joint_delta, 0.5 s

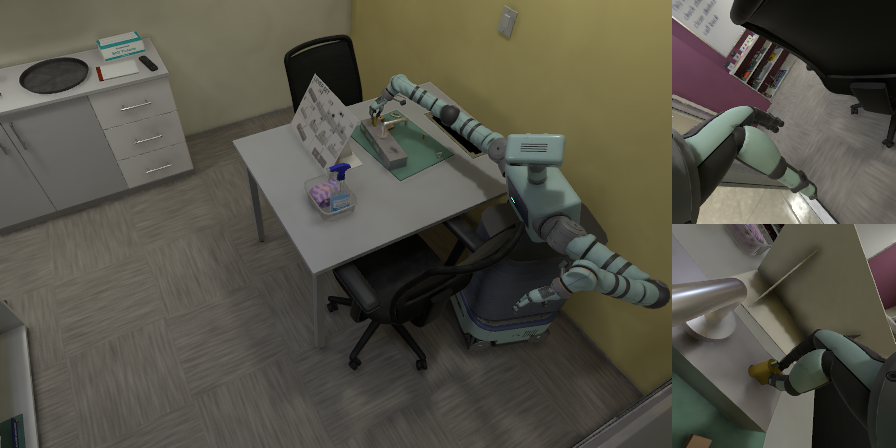R joints 65 83 -8 31 114 -89 -32, 581 -697 108, 8 -13 -99, 97 24 5, 1, tips 14 29 104, 13 47 106, 5 38 53. L joints -50 65 94 133 127 -88 39, 326 455 175, 0 0 -100, -100 0 0, 81, tips 13 10 103, 18 -89 104, 3 -89 105. Torso joints 82. Base. Camera 1088 1104 1440, -12 -65 -75, -99 16 2

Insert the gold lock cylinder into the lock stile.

R477496507509502515495499t501508498i501492497m500500500 B500500500
